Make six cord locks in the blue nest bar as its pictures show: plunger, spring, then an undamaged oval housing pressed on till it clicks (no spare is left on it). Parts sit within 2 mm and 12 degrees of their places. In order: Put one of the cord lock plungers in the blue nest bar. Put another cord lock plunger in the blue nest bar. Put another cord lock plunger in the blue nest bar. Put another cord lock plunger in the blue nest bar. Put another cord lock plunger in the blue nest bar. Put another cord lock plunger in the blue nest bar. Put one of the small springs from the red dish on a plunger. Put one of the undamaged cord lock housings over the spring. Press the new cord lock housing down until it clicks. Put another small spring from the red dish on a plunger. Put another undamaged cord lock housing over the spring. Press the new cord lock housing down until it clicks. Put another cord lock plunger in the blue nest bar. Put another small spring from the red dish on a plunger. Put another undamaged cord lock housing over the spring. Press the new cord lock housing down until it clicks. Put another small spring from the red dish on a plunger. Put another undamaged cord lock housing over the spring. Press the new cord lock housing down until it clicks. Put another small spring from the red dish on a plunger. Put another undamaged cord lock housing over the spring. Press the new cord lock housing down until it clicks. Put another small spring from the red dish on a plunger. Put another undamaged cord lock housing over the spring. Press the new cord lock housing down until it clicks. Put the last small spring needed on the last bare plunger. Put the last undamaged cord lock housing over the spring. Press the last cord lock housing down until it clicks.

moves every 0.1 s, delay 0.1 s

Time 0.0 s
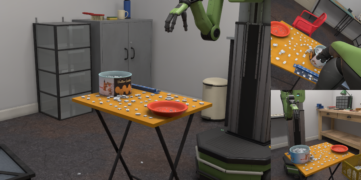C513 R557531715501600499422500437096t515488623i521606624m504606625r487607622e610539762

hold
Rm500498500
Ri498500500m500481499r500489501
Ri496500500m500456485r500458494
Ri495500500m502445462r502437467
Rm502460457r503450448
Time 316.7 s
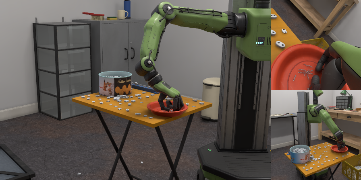C513 R538608598504600499593495464004t517533606i518560608m506544574r490540566e532509649

R501479501e500479500
R500486501e500486500
hold
R500500500
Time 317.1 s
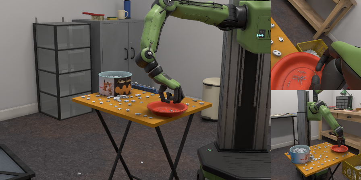C513 R538599598504600499593496464004t517533606i518560608m506544574r490540566e532501649

hold
hold
hold
R500497500
R500492500e500493500
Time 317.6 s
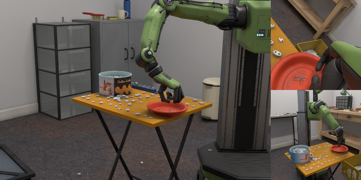C513 R538599598504600499593495464004t517533606i518560608m506544574r490540566e532501649

R500486500e500487500
R501481500e500482500
R501476500e500478500
R501472500e500476500
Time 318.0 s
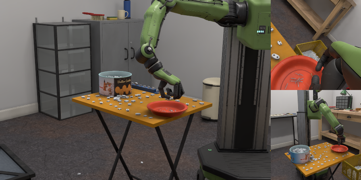C513 R538594598504600499593495464004t517533606i518560608m506544574r490540566e532495649

R500473501e500477500
R500475502e500477500
R501475502e500477500
R501475501e500477500
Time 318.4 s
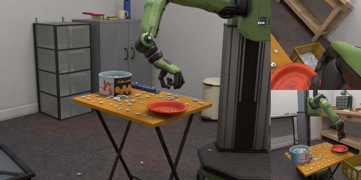C513 R538583598505600499593495464004t517533606i518560608m506544574r490540566e532485649

R501476501e500478500
R501475501e500477500
R501476501e500478500
R500476501e500478500
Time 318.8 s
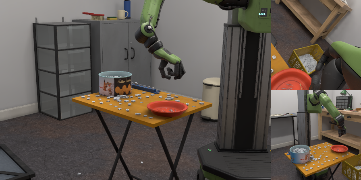C513 R538573598506600499593494464004t517533606i518560608m506544574r490540566e532475649

R500476502e500478500
R500476502e500478500
R501476501e500478500
R501476501e500477500
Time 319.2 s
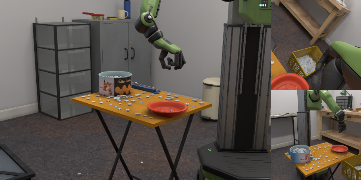C513 R538563598506600499593495464004t517533606i518560608m506544574r490540566e532465649

R501479501e500478500
R501484501e500481500
R500491501e500488500
hold
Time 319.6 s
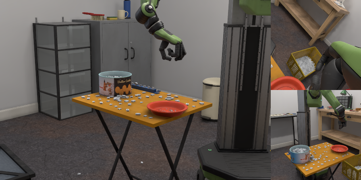C513 R538554598505600499593495464004t517533606i518560608m506544574r490540566e532456649

hold
hold
hold
hold
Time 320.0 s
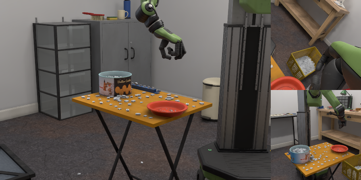C513 R538554598504600499593496464004t517533606i518560608m506544574r490540566e532455649

Rt502501501i499502501
Rt519510502i498516508m499499510r500499504
Rt539526497i497545510m498519540r499504526
Rt543542485i503566497m496568549r496539552
R501499500t527551472i507559484m499600520r493592535
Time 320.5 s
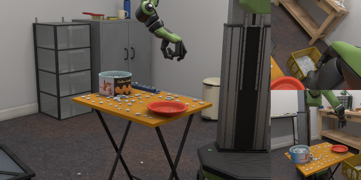C513 R538554598504600499593496464005t538543609i516580617m505544591r490539574e532455649

Rt500548469i509536480m500588485r494595505
Rt488531477i507515488
R500500500t492512492i504503498m501514489r500516490
Rt498495505i497483515m500489509r500499501
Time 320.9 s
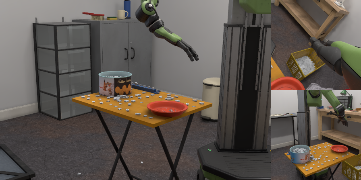C513 R538554598504600499593495464029t561601575i524641600m504649606r483637605e532455649

Rt497480512i491452528m499440522r501469515
Rt485468513i492423524m500403496r504421505
Rt470460505i496428509m502414460r507410465
Rt465458494i501453498m504455454r506440448
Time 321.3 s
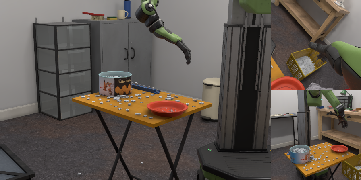C513 R538554598504600499593496464000t557587587i517595627m502589624r484600620e532455649

Rt472460492i501479496m502489475r503482459
Rt473460491i500490498
Rt473459490m500499495
Rt474460491i499492498 B500500503
